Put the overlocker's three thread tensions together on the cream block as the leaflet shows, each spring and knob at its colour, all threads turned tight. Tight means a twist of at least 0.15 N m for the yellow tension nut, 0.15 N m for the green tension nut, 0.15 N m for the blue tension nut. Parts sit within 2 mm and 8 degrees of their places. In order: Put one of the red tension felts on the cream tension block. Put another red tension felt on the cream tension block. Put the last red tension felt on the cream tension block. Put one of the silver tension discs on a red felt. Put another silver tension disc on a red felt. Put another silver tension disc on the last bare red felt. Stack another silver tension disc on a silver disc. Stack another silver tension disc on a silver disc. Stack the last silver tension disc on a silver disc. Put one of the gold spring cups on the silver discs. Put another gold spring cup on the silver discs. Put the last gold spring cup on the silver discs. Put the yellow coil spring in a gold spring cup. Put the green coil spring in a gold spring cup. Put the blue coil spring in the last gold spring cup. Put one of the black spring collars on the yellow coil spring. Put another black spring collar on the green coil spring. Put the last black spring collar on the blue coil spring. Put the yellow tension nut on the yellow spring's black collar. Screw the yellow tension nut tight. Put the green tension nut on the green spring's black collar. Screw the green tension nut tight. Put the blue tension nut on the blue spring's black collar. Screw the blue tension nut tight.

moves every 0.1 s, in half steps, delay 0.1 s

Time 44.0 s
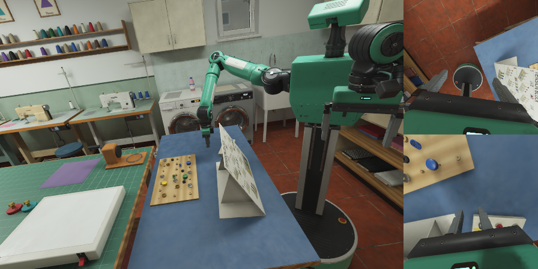C525 R486651516501600501505499600035e519537577 L583565353501600501414500551110e676522352

R410516404499482503500e428582438
R422516392501484502500e430582430
R438518388501486502500
R454520393501486502500
R469520408499488503500
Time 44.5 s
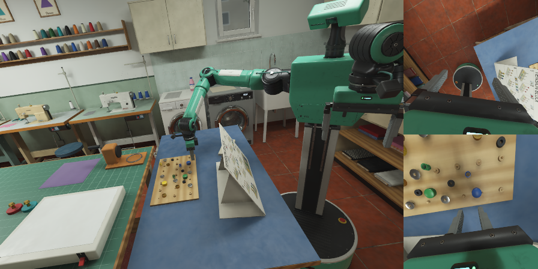C525 R465657489501600501490499599035e502557559 L584565353501600501414500551110e676522352

R482522435499490503500
R492520462499494503500
R498510483
hold
hold
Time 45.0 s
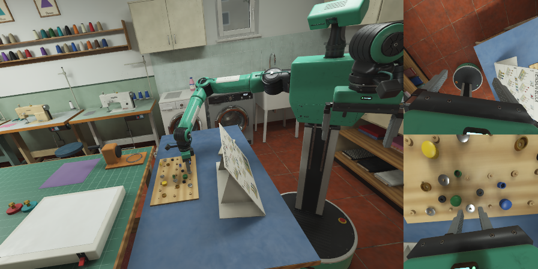C525 R461661477500600501484499599035e498564552 L584564353501600501414500551110e676522352

R504512500
R506526499
R506528499
R504522500
R503512501
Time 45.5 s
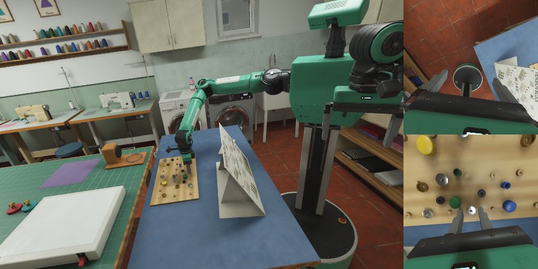C525 R462666476500600501484499599035e498566550 L584565353501600501414500551110e676522352

R503502501
hold
hold
R503496501500500500465
hold
hold
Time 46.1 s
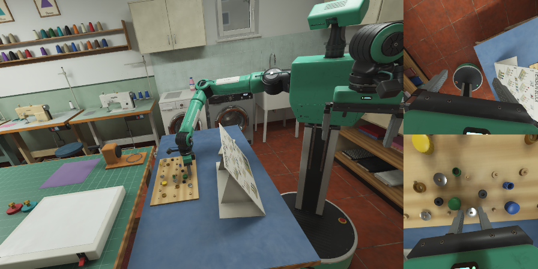C525 R462668476500600501484499599025e498566550 L584564353501600501414500551110e676522352

hold
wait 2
R503478501
R503460505
R510450529
R522452556
